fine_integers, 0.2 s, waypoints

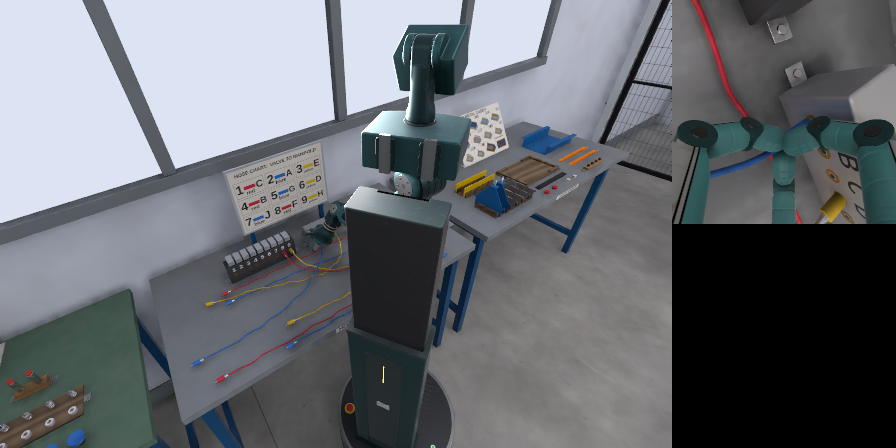R 283 485 44, 22 57 -79, 95 5 30, 3, tips 0 -7 138, 7 4 133, -12 7 136. Base. Camera -661 -160 1030, 69 39 -62, 43 -90 -8
28347,48461,4407,-18158,-21130,-8960,291,0,-714,13779,679,392,13296,-1237,714,13646,0,0,0

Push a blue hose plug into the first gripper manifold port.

28838,49284,4604,-18114,-21132,-9106,233,0,1028,12285,-720,-450,11945,827,-465,11781,7,0,0
